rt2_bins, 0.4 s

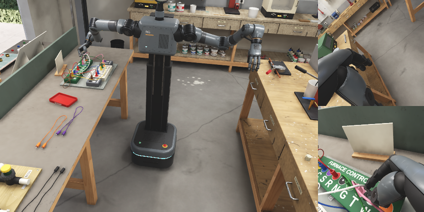R -100 -676 90, 64 36 -68, 32 -93 -18, 0, tips 17 36 124, 24 54 126, 6 44 75, -13 40 66. L 332 635 359, 0 0 -100, -100 0 0, 96, tips 17 13 122, 29 -106 123, 6 -107 125, -18 -107 121. Base. Camera 1933 233 1057, -82 -9 -56, -14 99 5

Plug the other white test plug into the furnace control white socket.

0 128 128 122 128 128 128 255 129 140 124 128 117 123 128 128 126 128 128 126 128 128 128 128 128 128 0 128 128 128 128 128 128 128 128 128 128 128 128 128 128 128
